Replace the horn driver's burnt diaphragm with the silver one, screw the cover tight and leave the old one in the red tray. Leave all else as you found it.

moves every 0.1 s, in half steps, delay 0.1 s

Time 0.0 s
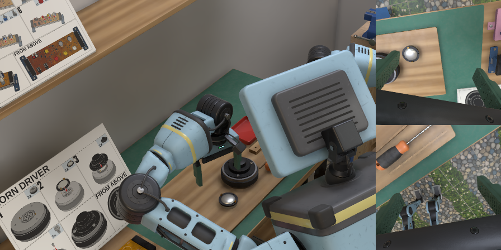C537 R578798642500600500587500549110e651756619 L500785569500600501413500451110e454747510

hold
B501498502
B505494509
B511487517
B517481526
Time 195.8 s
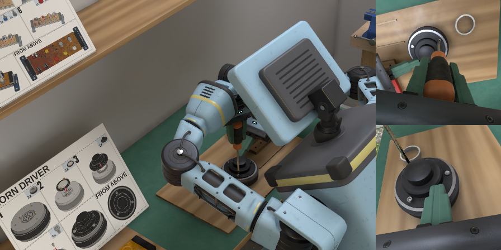C537 R517825635446553435423500564000e623794685 L516791616501600500421500439029e476757552

L498500502500378500500
L500500502500378500500e503472488
L498500500500378500500
L500500500500380502500
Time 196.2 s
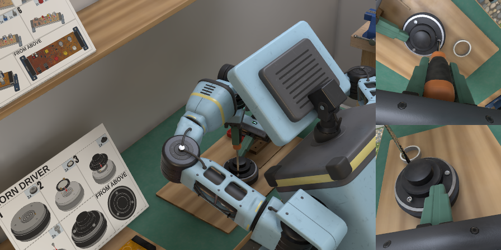C537 R517825635446553435423499564000e623794685 L515791616501600500498500400029e477752550

L500500500500380502500
L500500502500380500500
L498500502500378500500e511468493
L498500502500378500500
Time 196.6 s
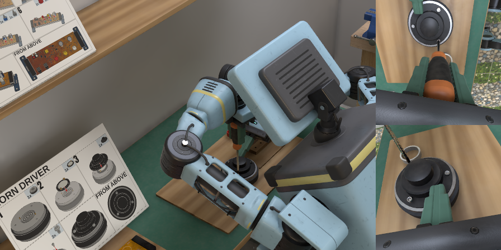C537 R517825635446553435423500564000e623794685 L516792616500600500577500436029e478746549

L500498500500378502500
L498500500500378502500
L500500500500378502500e515466491
L500500500500380500500
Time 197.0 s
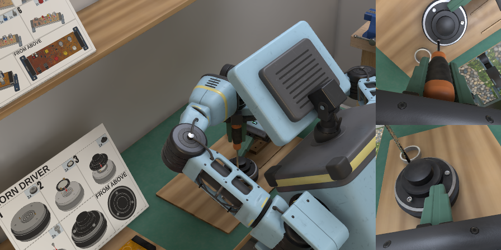C537 R517825635446553435423499564000e623794685 L515791616499600500598501521029e481740547

L500500500500380500500
L498500502500378500500e522466496
L498500502500380502500
L500498500500378502500
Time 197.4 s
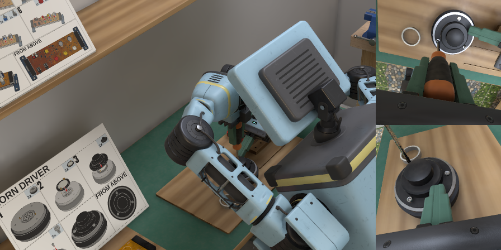C537 R517825635446553435423500564000e623794685 L516791616499600500545501589029e485733545

L500498500500378500500
L498502500500386500500
L498510502500430500500
L500516502500484500500e496508504
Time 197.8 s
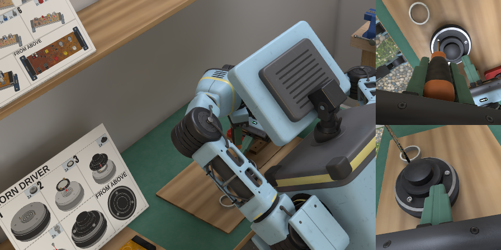C537 R517825635446553435423499564000e623794685 L516792616500600500473500596029e489727544

L500512500498546500500e477530508
L498508502500594500500
L498508502500616498500
L498508502500624498500
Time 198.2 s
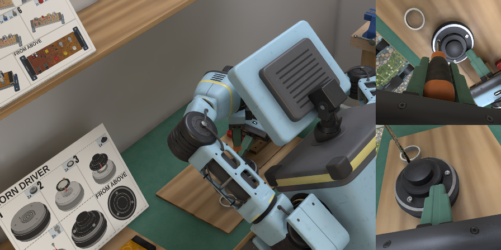C537 R518825635446553435423499564000e623794685 L516793616499600499526501597029e484734546

L498508502500624498500
L498508502500624498500e480536504
L498508502500624498500e484532505
L498508502500624498500e482534503
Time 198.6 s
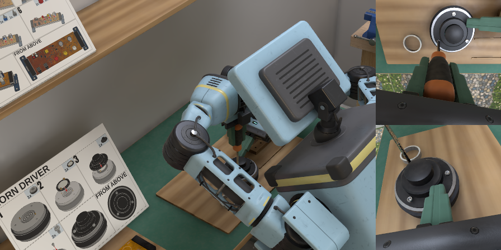C537 R518825635446553435423499564000e623794685 L516793616499600500592501540029e481741547

L498508502500624498500e483536507
L498508502500624498500e485534507
L498508502500624498500e487532507
L498508502500624498500
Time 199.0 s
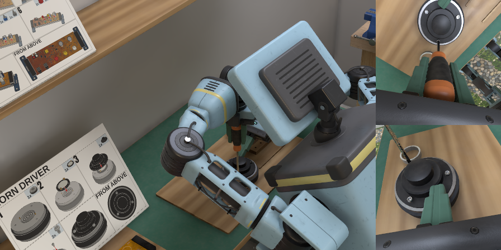C537 R518825635446553435423499564000e623794685 L516793616499600500588500453029e478747549

L498508502500624498500
L498508502500624498500
L500508502500622498500
L500508502500624498500e494528506
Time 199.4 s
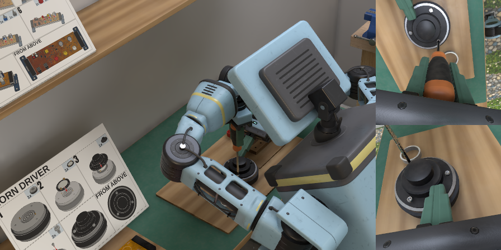C537 R518825635446553435423499564000e623794685 L516793616500600500518500402029e476753551

L498508502500624498500e496520504
L498508502500624498500
L498508502500624498500
L498508502500624498500
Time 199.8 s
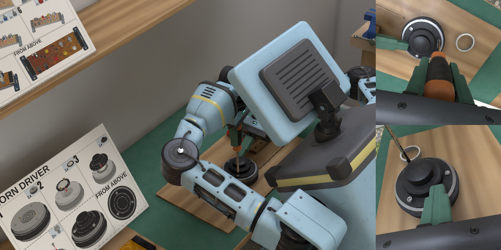C537 R518825635446553435423499564000e623794685 L516793616500600500434500425029e476758552

L498508502500624498500
L498508502500614498500
L498508502500574498500
hold
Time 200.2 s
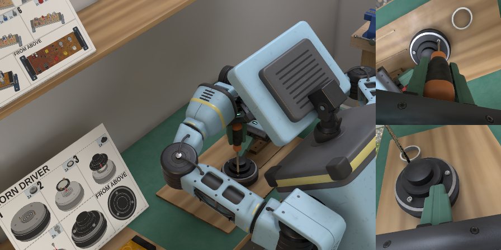C537 R518825635446553435423499564000e623794685 L515793616500600499401500489029e476762554

L500508502500506500500
hold
Le498496496
L498498502
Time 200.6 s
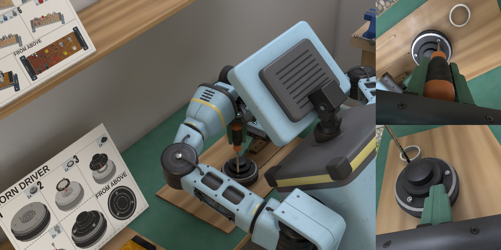C537 R518825635446553435423499564000e623794685 L516793616500600499400500492029e476761554

L498490502500494498500e501478492
L498490502500452500500
L498494500500406500500
L498500500500382500500
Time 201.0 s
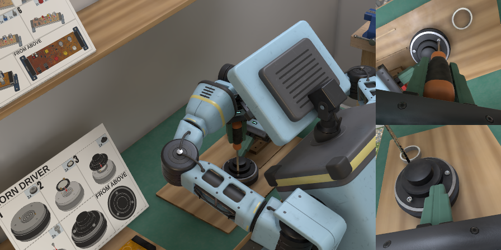C537 R517825635446553435423499564000e623794685 L515791616501600499409500458029e476757553

L498500502500380500500
L500500502500380500500e503472488
L500500502500380502500
L500498500500378502500
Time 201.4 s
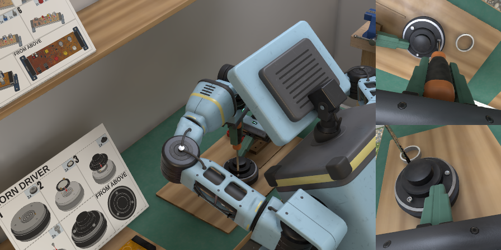C537 R517825635446553435423499564000e623794685 L515792616501600500476500403029e477752550

L500498502500380500500
L498500502500380500500
L498500500500378502500e507468486
L500500500500378502500
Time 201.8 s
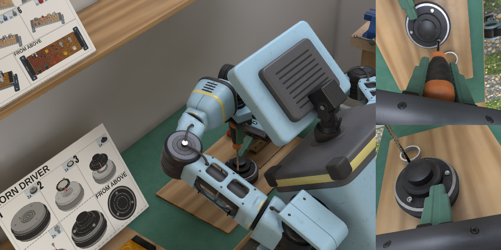C537 R517825635446553435423500564000e623794685 L515791616500600500561500421029e478747549

L500500502500378500500
L498500502500378500500e513468491
L498500500500380502500
L500500500500378502500
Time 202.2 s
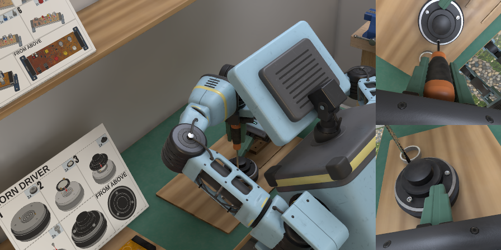C537 R517825635446553435423499564000e623794685 L515791616500600500600500498029e481740547

L500500500500378502500
L498500502500380500500e521464492
L498500502500378500500
L500500500500378502500
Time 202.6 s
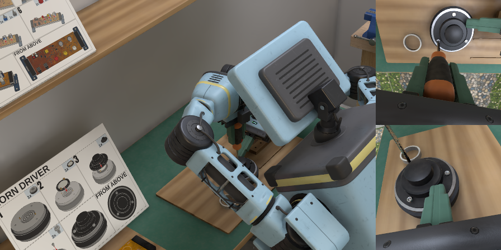C537 R517825635446553435423499564000e623794685 L515792616500600500564500577029e485733545

L500498500500378502500
L500498500500380502500
L498502502500388500500
L498510502500430500500
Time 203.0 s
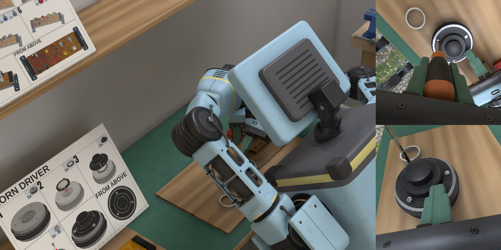C537 R517825635446553435423499564000e623794685 L516792616499600499482501598029e490726544

L498516500500482500500e494508504
L500512500500546500500e475530506
L498508502500594500500
L498506502500616498500
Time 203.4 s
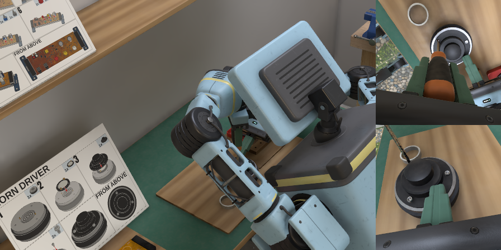C537 R518825635446553435423499564000e623794685 L516793616499600499505501600029e487730545

L498506502500622498500
L498508502500624498500
L498508502500624498500e479534506
L498508502500624498500
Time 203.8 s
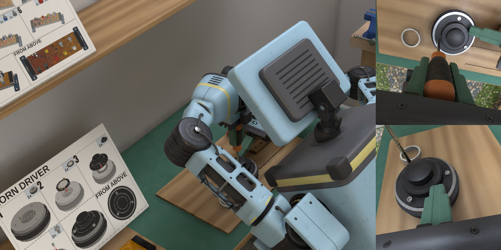C537 R518825635446553435423499564000e623794685 L516793616499600500581501559029e482738547

L498508502500624498500
L498508502500624498500
L498508502500624498500e486532505
L498508502502622498500e489528507
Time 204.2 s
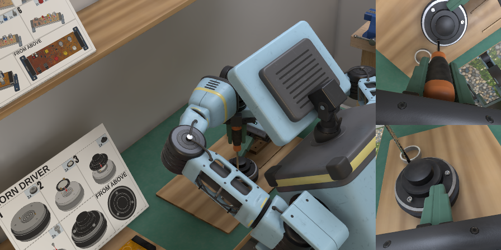C537 R518825635446553435423499564000e623794685 L516793616500600500596500473029e479745548

L500508502502624498500e488530505
L500508502502624498500
L500508502500622498500
L498508502500622498500
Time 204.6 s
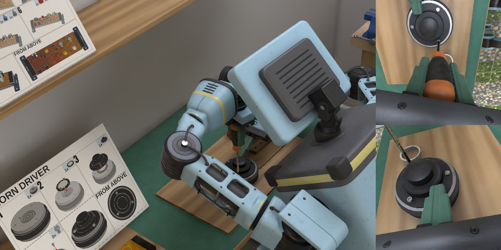C537 R518825635446553435423499564000e623794685 L516793616500600500539500408029e477751550

L498508502500624498500
L498508502500624498500e494528506
L500508502500624498500e496524506
L500508502500624498500e496520504
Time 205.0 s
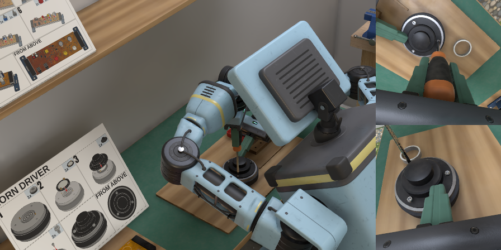C537 R518825635446553435423499564000e623794685 L516793616500600500452500412029e476756552

L500508502500622498500
L498508502500622498500
L498508502500616498500
L498508502500574498500
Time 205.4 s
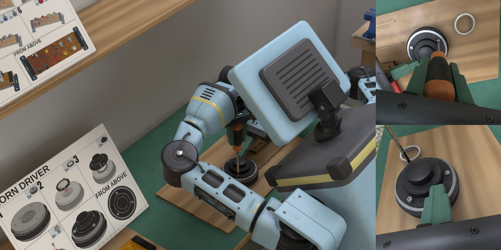C537 R518825635446553435423499564000e623794685 L515793616500600499402500480029e476760553

L500508502500528498500
hold
L500508502500502500500
L500506502
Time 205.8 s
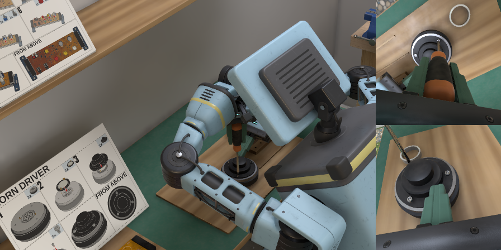C537 R518825635446553435423499564000e623794685 L516793616500600499400500492029e476761554

L498498502e498492494
L498490502500492498500e501480492
L498488500500450500500e501476490
L498494500500406500500e501476490
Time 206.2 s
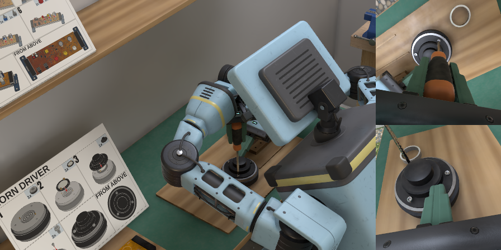C537 R518825635446553435423500564000e623794685 L515792616500600499403500477029e476757553

L500500502500384500500
L500500502500380500500
L500500502500380502500
L498500502500380502500e503472486
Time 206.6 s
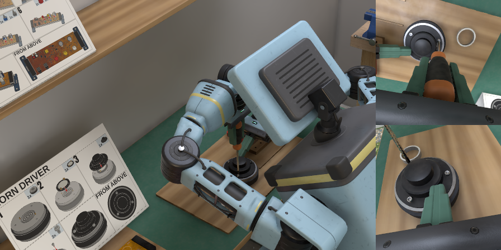C537 R517825635446553435423500564000e623794685 L515792616501600500455500411029e477753551

L498500502500378500500
L498498500500378500500
L500500500500378502500
L500500500500380502500e509468489
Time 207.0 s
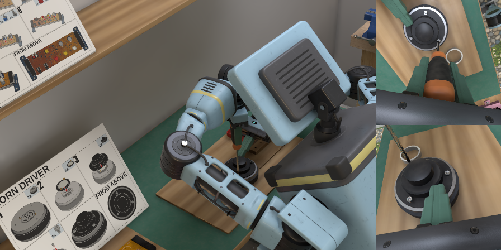C537 R517825635446553435423500564000e623794685 L515792616500600500542500409029e478747549

L500500502500380502500
L498500502500380500500
L498500502500378500500e513468489
L498500500500378502500
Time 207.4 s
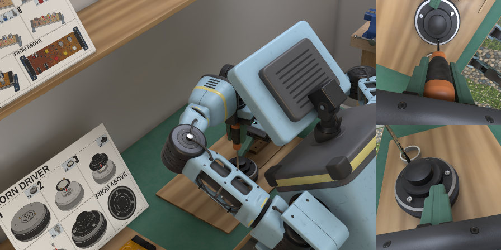C537 R517825635446553435423500564000e623794685 L515792616500600500597500476029e480741547

L500500500500378502500
L500500500500378502500
L498500500500378502500e523464492
L498500502500380500500
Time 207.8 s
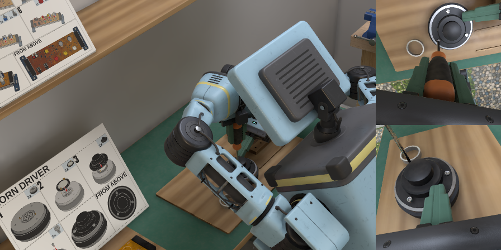C537 R517825635446553435423499564000e623794685 L515792616499600500579501561029e484734546

L500498502500378500500
L500500500500380502500e529462494
L500500500500380502500
L500500500500386500500
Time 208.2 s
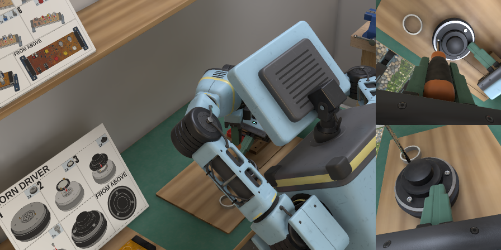C537 R517825635446553435423499564000e623794685 L516792616499600499503501600029e490726544

L498508502500428500500
L498516502500482500500e494510504
L500514500500546500500e471534506
L498508500500594500500e465542507
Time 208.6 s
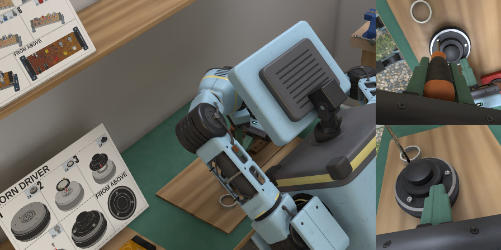C537 R518825635446553435423499564000e623794685 L516793616499600499484501599029e490727545

L498506502500618498500e467540508
L498506502500624498500
L498506502500624498500
L498506502500622498500
